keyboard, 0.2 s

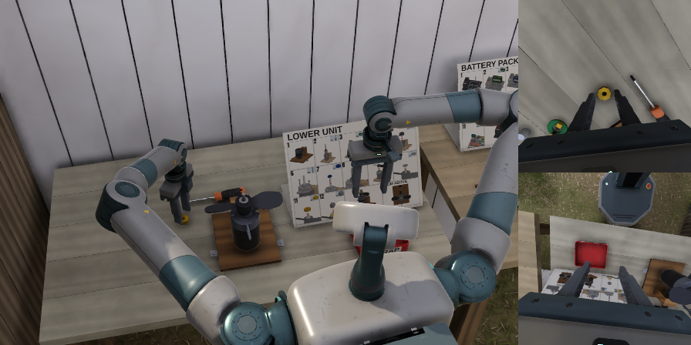R 257 1179 1124, 0 100 0, -98 0 -17, 66. L -283 1411 1260, 0 100 0, 36 0 93, 44. Camera 2287, -2 70 71, 100 3 0

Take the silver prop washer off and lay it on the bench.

L> d9 r42 s6 e4 x3
